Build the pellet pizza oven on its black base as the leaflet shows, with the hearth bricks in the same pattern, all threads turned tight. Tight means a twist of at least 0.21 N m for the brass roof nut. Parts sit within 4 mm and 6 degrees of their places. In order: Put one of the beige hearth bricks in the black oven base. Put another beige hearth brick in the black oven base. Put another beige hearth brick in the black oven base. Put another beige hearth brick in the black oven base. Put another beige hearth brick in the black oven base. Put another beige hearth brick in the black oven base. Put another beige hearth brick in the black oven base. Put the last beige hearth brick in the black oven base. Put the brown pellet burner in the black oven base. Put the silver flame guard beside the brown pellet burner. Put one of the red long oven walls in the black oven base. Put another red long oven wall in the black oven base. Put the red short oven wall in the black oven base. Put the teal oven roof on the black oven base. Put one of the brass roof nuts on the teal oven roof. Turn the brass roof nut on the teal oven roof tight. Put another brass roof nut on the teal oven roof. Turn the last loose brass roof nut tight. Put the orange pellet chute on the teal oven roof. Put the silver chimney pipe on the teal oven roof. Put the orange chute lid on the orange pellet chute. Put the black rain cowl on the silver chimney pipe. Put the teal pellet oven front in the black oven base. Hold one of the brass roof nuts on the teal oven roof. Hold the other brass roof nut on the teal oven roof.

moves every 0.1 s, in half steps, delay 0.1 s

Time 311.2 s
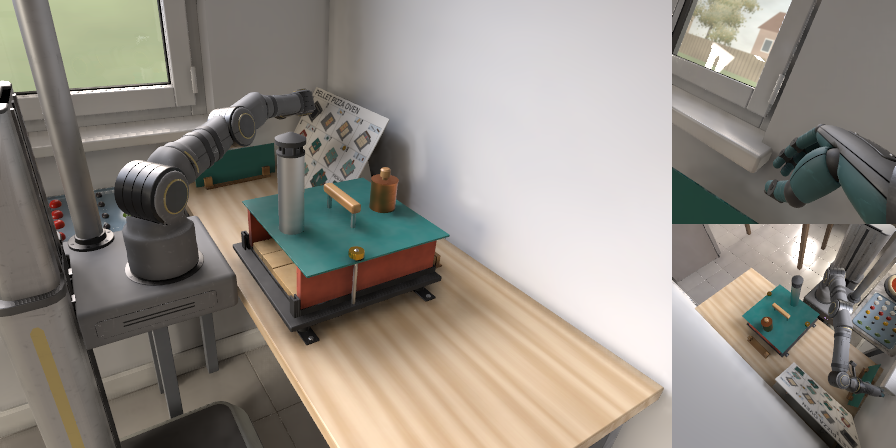C529 R434604594437577508451452573015t512525604i517553606m503553605e444581502

R468574494
R467548485
R476526485
R488510488
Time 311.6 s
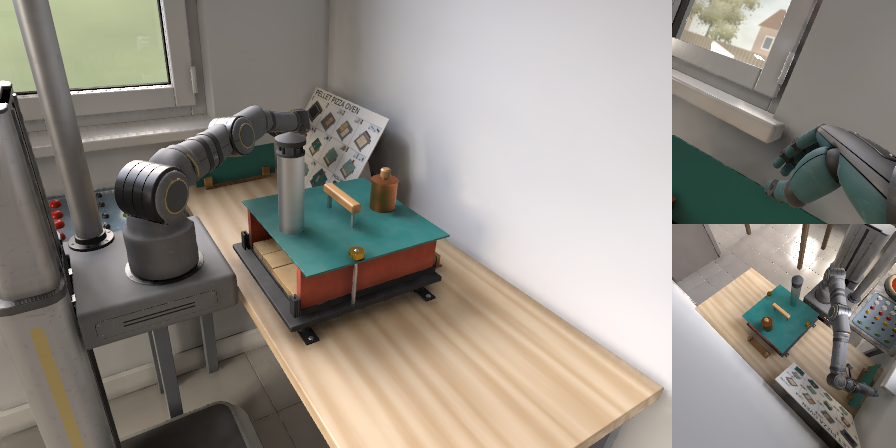C529 R429618594437577509451452573015t512525604i517553606m503553605e441580503

R496502494
hold
hold
hold
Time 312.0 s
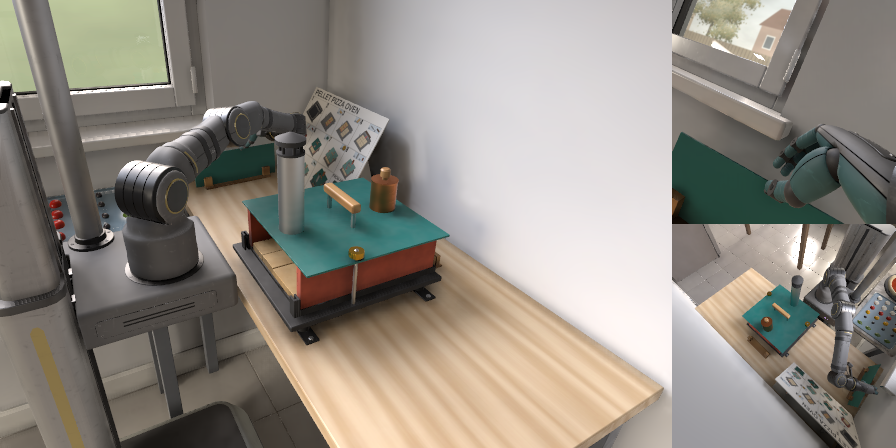C529 R428619593437577509451452573015t512525604i517553606m503553605e441578503

R493512497e489500504
R484526497e484502506
R479534497
R479532497t500503500i500496500m500497500
R486522496t500505500i500494500m500495500
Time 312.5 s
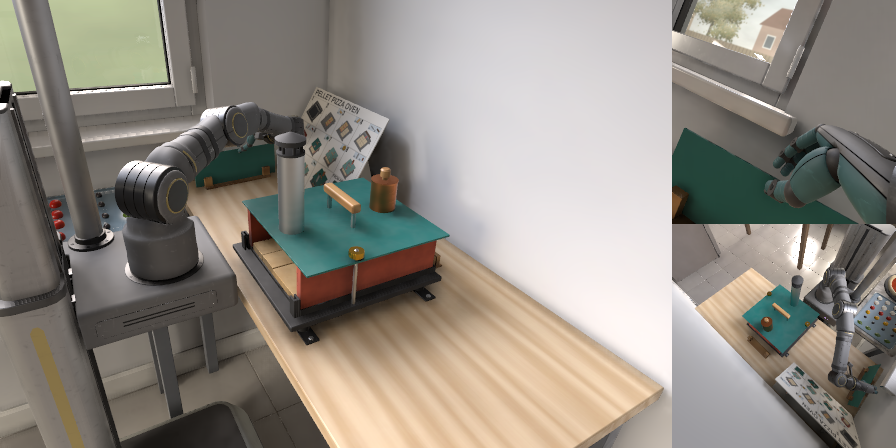C529 R426623593437577509451452573015t512525604i517553606m503553605e438579504

R493512497i500494500m500495500
Rt500505500i500493500m500495500
Rt500504500i500493499m500495500
Rt500504500i500495499m500495500
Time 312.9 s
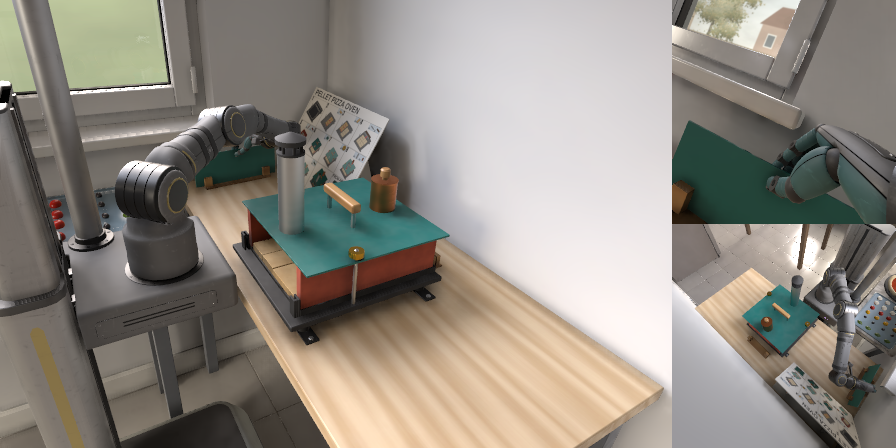C529 R424625593437577509451452573004t512530605i518547606m503547605e438579504

Rt500501500m500500499
Rt501507498i500493498m500500499
Rt501513495i499489496m500498498
Rt502515494i499487495
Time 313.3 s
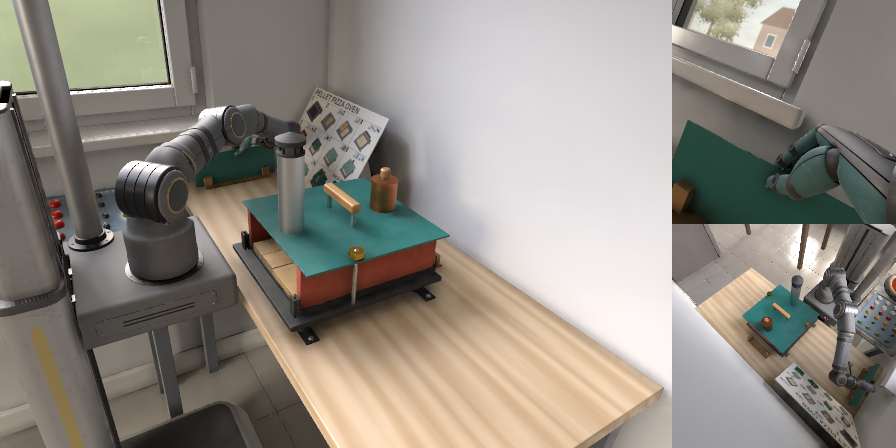C529 R424625593437577509451452573001t513531605i518545606m503545604e438579504

Rm500497499
Rt501515494i498487495m500497499
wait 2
R501496498
R501492498
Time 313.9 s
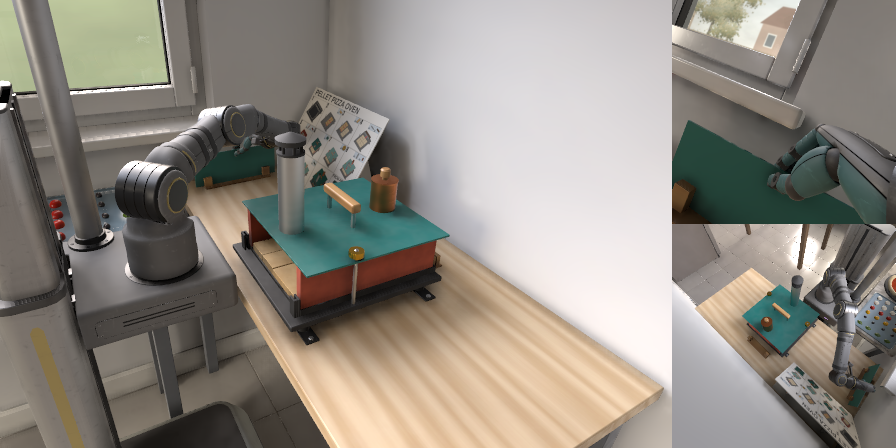C529 R424625593437577509451452573000t513532604i516545606m503543604e438579504

R504492495
R506490492
R508492488
R508494488
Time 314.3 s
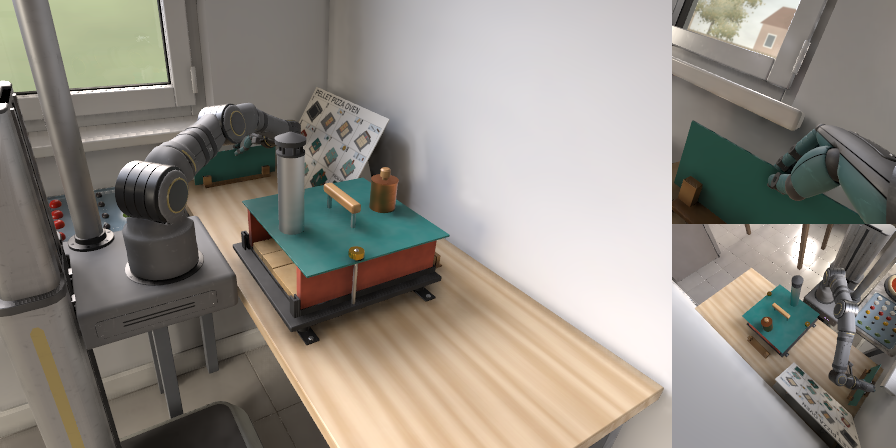C529 R425625592437577509451452573000t512532604i516544606m503543604e438578504

R508496488
R510496487
R510496487
R510496487
